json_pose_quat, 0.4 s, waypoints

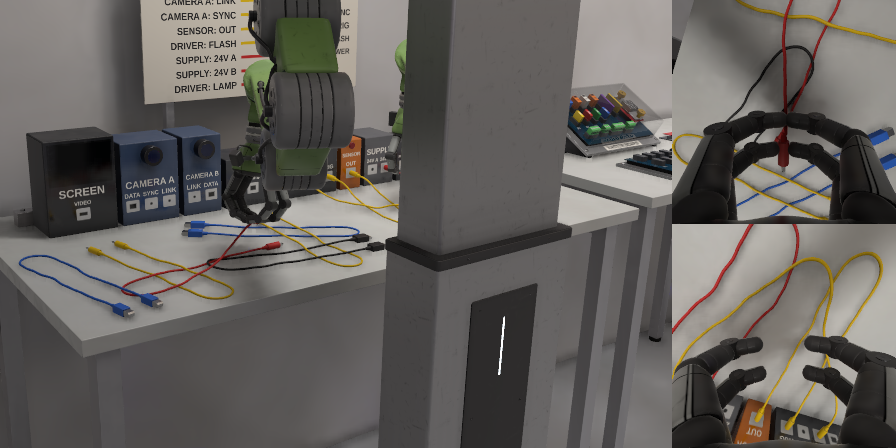R 439 -351 75, 1 0 -100, -42 91 0, 40, tips 18 -28 131, 18 28 130, -18 28 131, -18 -28 131. L 348 106 61, -8 17 -98, 91 41 0, 0, tips 19 8 131, 18 -4 131, -18 -12 131, -18 12 131. Base. Camera -963 904 551, 76 -57 -30, -60 -80 2
{"right": {"position": [0.439, -0.351, 0.075], "rotation": [0.003, -0.213, 0.977, 0.002], "gripper": 0.040, "thumb": [0.018, -0.028, 0.131], "index": [0.018, 0.028, 0.130], "middle": [-0.018, 0.028, 0.131], "ring": [-0.018, -0.028, 0.131]}, "left": {"position": [0.348, 0.106, 0.061], "rotation": [0.081, -0.539, -0.837, -0.050], "gripper": 0.000, "thumb": [0.019, 0.008, 0.131], "index": [0.018, -0.004, 0.131], "middle": [-0.018, -0.012, 0.131], "ring": [-0.018, 0.012, 0.131]}, "base": [0.000, 0.000, 0.000]}

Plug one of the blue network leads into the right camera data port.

{"right": {"position": [0.439, -0.351, 0.074], "gripper": 0.041}, "left": {"position": [0.426, 0.145, 0.084], "rotation": [0.038, -0.405, -0.913, -0.019], "thumb": [0.019, 0.006, 0.129], "index": [0.018, -0.001, 0.128], "middle": [-0.018, -0.008, 0.129], "ring": [-0.018, 0.009, 0.129]}}
